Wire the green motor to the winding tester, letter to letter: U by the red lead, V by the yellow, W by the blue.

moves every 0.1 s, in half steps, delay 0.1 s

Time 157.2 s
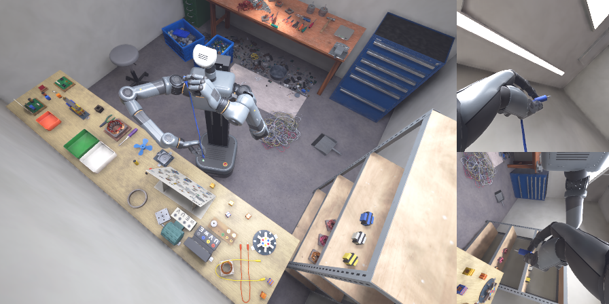C565 R466791382557557440575494566000t524540623i525563623m506540565r487537560e362742452 L464651392406515531513599491000t526460623i525436625m506460565r487463559e547745400

B500500525
R504500500 B500500533
L506500499 B500500540
R504500500 B500500546
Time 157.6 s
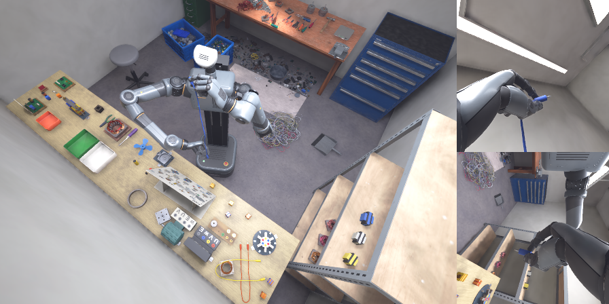C565 R476791381562557445569494572000t524540623i525563623m506540565r487537560e367742441 L473651391404515523514599492000t526460623i525436625m506460565r487463559e556745407

B500500551
L501500502500498500500 B500500557
B500500562
B500500568
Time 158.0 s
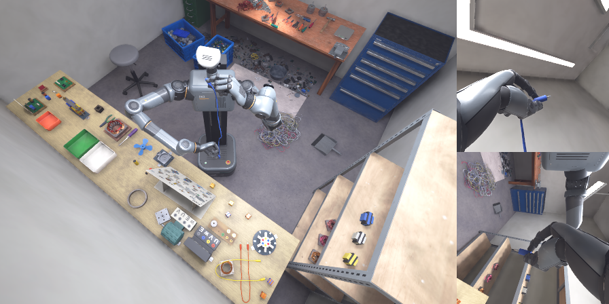C565 R496791382570557456557494582000t524540623i525563623m506540565r487537560e379742422 L492652391401515506515599495000t526460623i525436625m506460565r487463559e572745422

R503498501 B500500572
B500500576
B500500579
L501498502 B500500581
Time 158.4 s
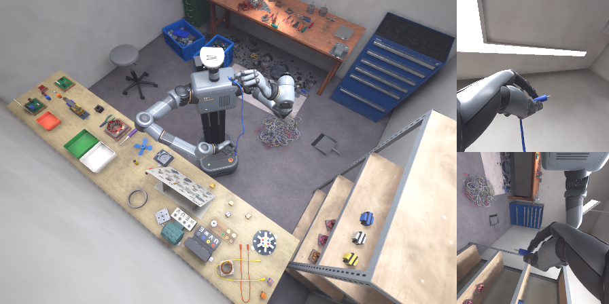C565 R522791388578557472537494593000t524540623i525563623m506540565r487537560e400742402 L516652396402515484515599498000t526460623i525436625m506460565r487463559e587745444

B500500583
R501500502 B500500583
B500500583
B500500583
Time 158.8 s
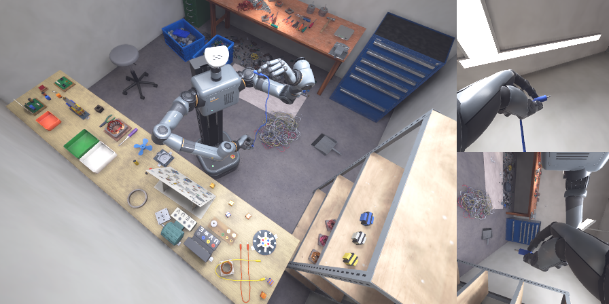C565 R549791402582557493513494599000t524540623i525563623m506540565r487537560e428742384 L541652409409515460515599502000t526460623i525436625m506460565r487463559e598745473

B500500580
B500500578
B500500576
B500500572
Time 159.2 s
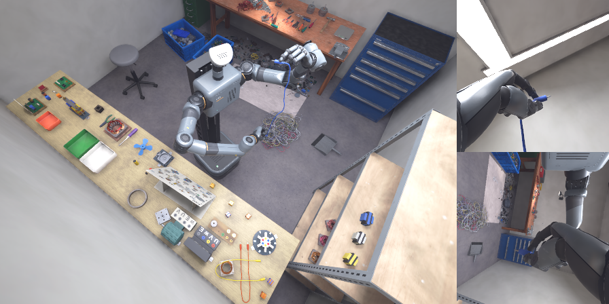C565 R571791422581557513489494599000t524540623i525563623m506540565r487537560e457742375 L562652426422515440514599506000t526460623i525436625m506460565r487463559e602745502

B500500566
B500500562
B500500556
B500500550
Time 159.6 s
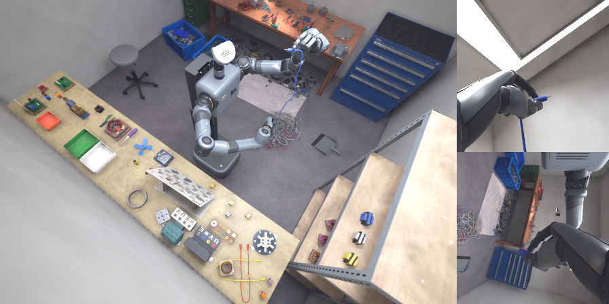C565 R585791442577557529469494595000t524540623i525563623m506540565r487537560e482742373 L575651444435515425513599508000t526460623i525436625m506460565r487463559e599745525

R497500499 B500500543
L497500499 B500500536
R498500496 L497500497 B500500529
B500500521
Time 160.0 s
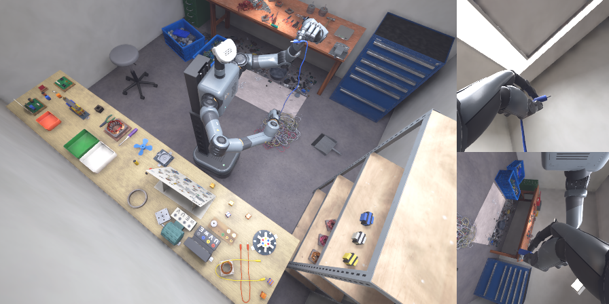C565 R592791455573557538457494590000t524540623i525563623m506540565r487537560e496742374 L582652457445515418512599510000t526460623i525436625m506460565r487463559e596745539

B500500513
L498500496500502500500
B503500498
B508500489
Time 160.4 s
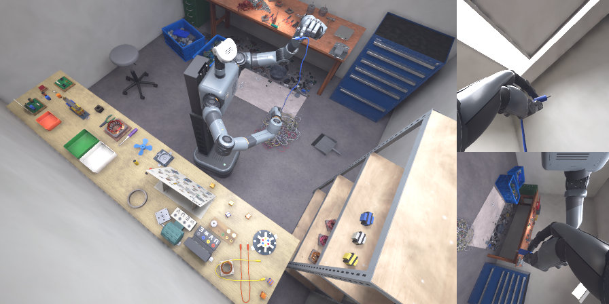C565 R593791459572557541454494589000t524540623i525563623m506540565r487537560e500742374 L583652460448515416511599510000t526460623i525436625m506460565r487463559e595745541

R501500497 L501500497 B515500480
B522499471
R504502494 B529499463
B534499456
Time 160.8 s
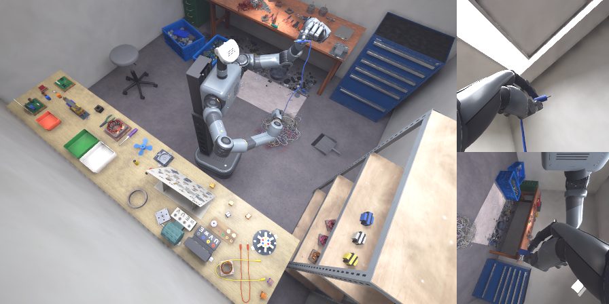C565 R597790448574557535461494592000t524540623i525563623m506540565r487537560e497742369 L586651450442515420512599509000t526460623i525436625m506460565r487463559e606745527

R500502496 L503500492 B539498450
L498500496 B545498442
B550497437
B554497433
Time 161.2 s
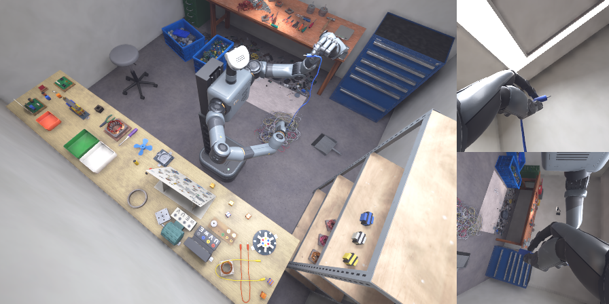C565 R603790422579557523476494597000t524540623i525563623m506540565r487537560e491742359 L593651425430515430514599507000t526460623i525436625m506460565r487463559e626745496

B557496428
R498500496 B560496424
B561495422
L493498499 B564495421
